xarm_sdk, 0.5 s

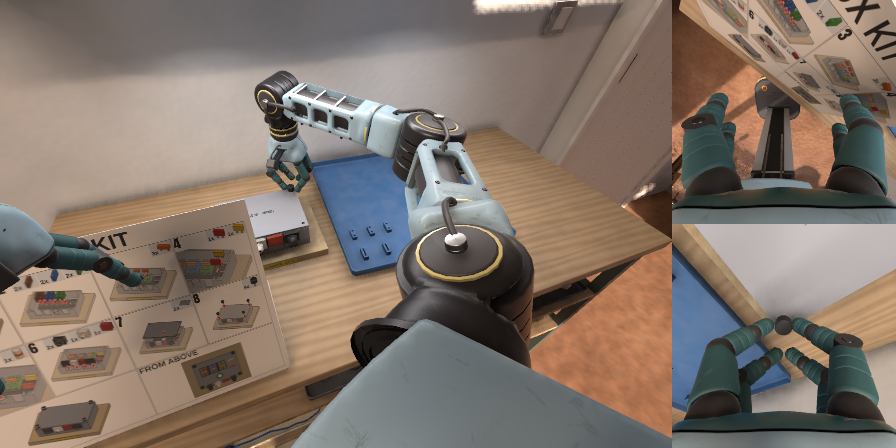R 491 -526 96, 3 -8 -100, 96 29 0, 17, tips 18 -18 130, 19 16 130, -19 9 128, -19 -9 128. L 409 -52 266, 0 0 -100, 0 -100 0, 112, tips 19 66 131, 19 -66 131, -19 -66 131, -19 66 131. Base. Head -59 45. Camera 95 -72 544, 36 -60 -71, -86 -51 0
right.set_servo_cartesian([491.4, -525.7, 95.6, 179.7, 4.7, 107.0])
right.set_gripper_position(132)
right.move_thumb(18.0, -18.0, 130.5)
right.move_index(18.6, 15.6, 129.9)
right.move_middle(-18.6, 8.9, 128.1)
right.move_ring(-18.6, -9.1, 128.1)
left.set_servo_cartesian([408.6, -52.4, 265.6, -179.9, 0.1, 0.0])
left.set_gripper_position(850)
left.move_thumb(18.6, 66.1, 131.0)
left.move_index(18.6, -66.1, 131.1)
left.move_middle(-18.6, -66.1, 131.0)
left.move_ring(-18.6, 66.1, 131.0)
base.move(0.0, 0.0, 0.0)
head.move(-59.1, 45.1)

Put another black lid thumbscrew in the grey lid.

right.set_servo_cartesian([499.0, -520.9, 96.3, 179.7, 4.5, 136.0])
right.set_gripper_position(252)
right.move_thumb(19.0, -22.0, 130.5)
right.move_index(18.6, 27.7, 131.9)
right.move_middle(-18.6, 21.9, 130.9)
right.move_ring(-18.6, -22.1, 131.0)
left.set_servo_cartesian([408.7, -52.7, 265.6, -179.9, 0.1, 0.0])
